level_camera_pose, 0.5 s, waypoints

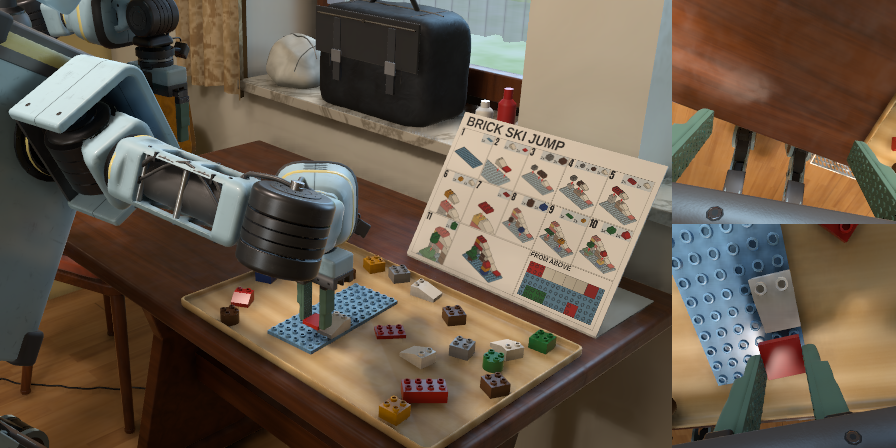R -21 657 1162, 0 100 1, 76 1 -65, 31. L -321 466 1524, 0 100 0, 80 0 -60, 110. Base. Camera 711, 1 39 92, 100 -2 0
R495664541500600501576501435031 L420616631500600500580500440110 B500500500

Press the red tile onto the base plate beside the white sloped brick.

R495667539500600501576501435000
